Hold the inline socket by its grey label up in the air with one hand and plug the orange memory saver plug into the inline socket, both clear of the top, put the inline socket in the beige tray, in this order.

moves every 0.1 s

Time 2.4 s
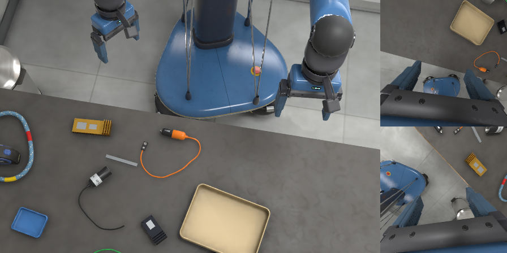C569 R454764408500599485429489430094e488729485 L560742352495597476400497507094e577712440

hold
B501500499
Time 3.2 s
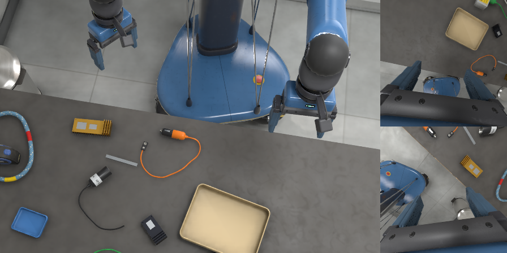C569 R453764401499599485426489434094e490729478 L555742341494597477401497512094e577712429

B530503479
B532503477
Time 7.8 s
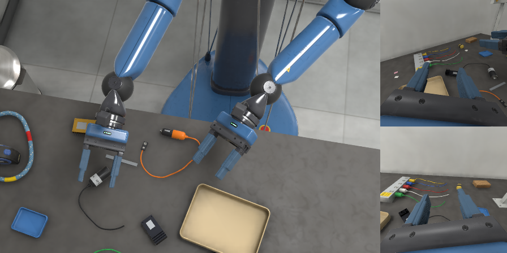C569 R443766319477520405404477518060e492729443 L508766329438521425429526566060e599730426

R476504504498518495500 L491512519499515500500
R477506506500518494500 L491511519500516500500
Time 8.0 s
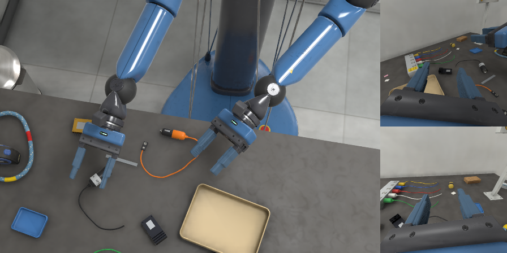C569 R439767320468520407406480528060e491729442 L506768332432521430435527571060e599730427

R478508507501517493500 L491513519502516499500
R481511509502517493500 L491514519503516498500
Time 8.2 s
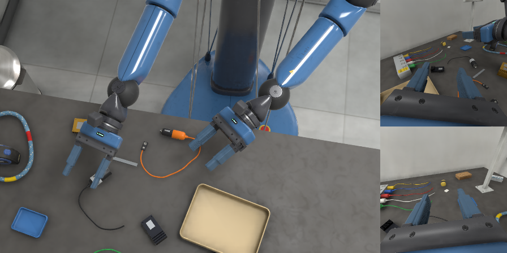C569 R435769322457522412410485540060e491729442 L504771336424522439445526579060e599730427

R483513510504516492500 L491514520504516497500
R487515511505515491500 L491513520505516496500
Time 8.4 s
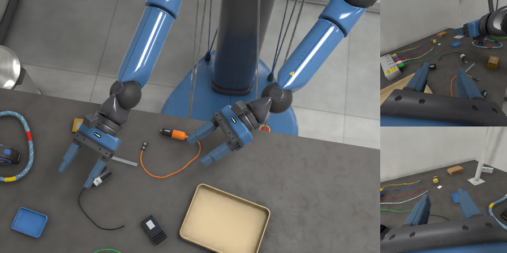C569 R430773325447529421416490553060e490729441 L502775342416526453458524588060e599730427

R490517512506515490500 L492514520505516495500
R495518512507514490500 L493515520506516494500
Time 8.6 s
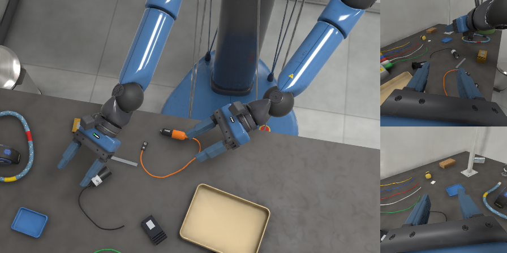C569 R428777328441537429422493562060e489730441 L500778346412532464470522593060e598730426

R499517511508512490500 L494514520507516493500
R503516510508510489500 L494513519507516493500
